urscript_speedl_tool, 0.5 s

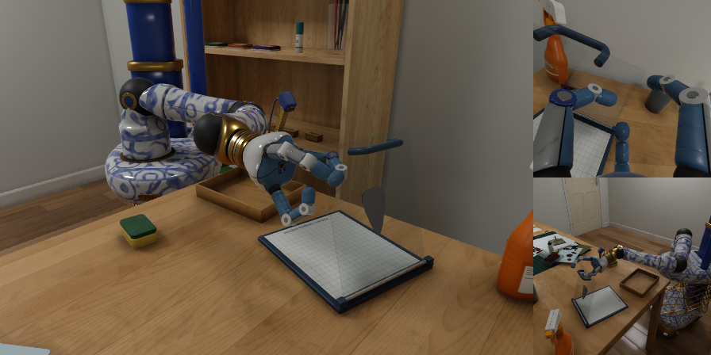R 82 206 444, 69 8 -72, -72 19 -66, 37, tips 0 -16 131, 39 23 147, -16 9 108. Camera 362, 0 39 92, 100 1 0

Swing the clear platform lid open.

speedl(in_tool([0.050, -0.060, -0.029, -0.47, -0.19, -0.52]), a=5)
rq_move(188)
set_thumb([0.000, 0.000, 0.000])
set_index([0.000, 0.000, 0.000])
set_middle([0.000, 0.000, 0.000])
